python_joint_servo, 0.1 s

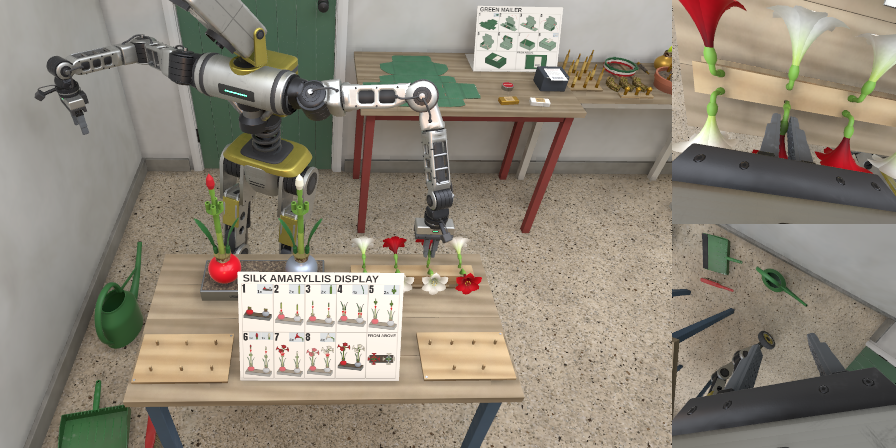R joints 111 122 -104 105 -99 97 11, 191 -585 270, 0 0 -100, -45 -89 0, 64. L joints 53 111 -117 89 120 -28 159, 89 629 99, 6 2 -100, 39 -92 0, 11. Torso joints 467. Base. Camera 1238 784 1254, -68 -28 -68, -40 91 3
right.servo_j([1.936, 2.122, -1.807, 1.827, -1.734, 1.692, 0.185])
right.gripper.move(0.064)
left.servo_j([0.930, 1.944, -2.040, 1.548, 2.089, -0.489, 2.779])
left.gripper.move(0.011)
torso.move(0.467)
base.move(0.000, 0.000, 0.000)

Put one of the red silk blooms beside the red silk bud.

right.servo_j([1.936, 2.121, -1.808, 1.826, -1.734, 1.692, 0.185])
left.servo_j([0.893, 2.002, -1.923, 1.630, 2.006, -0.562, 2.725])
left.gripper.move(0.000)
